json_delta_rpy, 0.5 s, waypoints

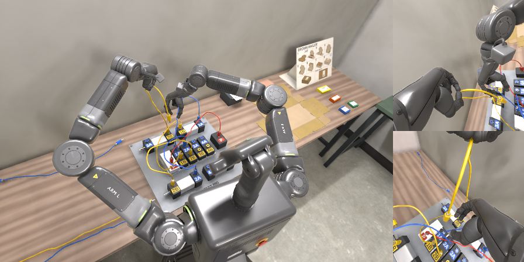R 517 28 1100, -33 12 -93, 81 55 -22, 31, tips 15 24 124, 24 70 125, 6 70 125, -10 40 66, -21 39 59. L 558 112 1248, 15 -13 -98, -76 62 -20, 0, tips 18 -39 107, 19 -53 109, 6 -45 63, -10 -43 56, -22 -42 51. Base. Camera -171 291 1863, 56 -32 -76, -39 -92 10

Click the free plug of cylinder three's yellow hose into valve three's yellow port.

{"right": {"position": {"x": -15.1, "y": 29.8, "z": 11.4}, "rotation": {"roll": 2.1, "pitch": 2.3, "yaw": -0.3}, "thumb": {"thumb_x": -0.1, "thumb_y": -0.1, "thumb_z": 0.0}, "index": {"index_x": 0.0, "index_y": 0.7, "index_z": -0.1}, "middle": {"middle_x": -0.1, "middle_y": 0.0, "middle_z": 0.1}, "ring": {"ring_x": -0.1, "ring_y": 0.2, "ring_z": 0.1}, "little": {"little_x": -0.3, "little_y": 0.2, "little_z": -0.4}}, "left": {"position": {"x": -0.1, "y": 1.0, "z": 0.1}, "thumb": {"thumb_x": 0.7, "thumb_y": -8.5, "thumb_z": -4.8}, "index": {"index_x": 1.7, "index_y": 9.2, "index_z": -5.9}, "middle": {"middle_x": 0.0, "middle_y": 0.3, "middle_z": 0.6}, "ring": {"ring_x": -0.1, "ring_y": -0.2, "ring_z": -0.2}, "little": {"little_x": 0.4, "little_y": 0.0, "little_z": 0.0}}, "base": {"forward": 0.1, "left": -0.1, "turn_left": 0.0}}
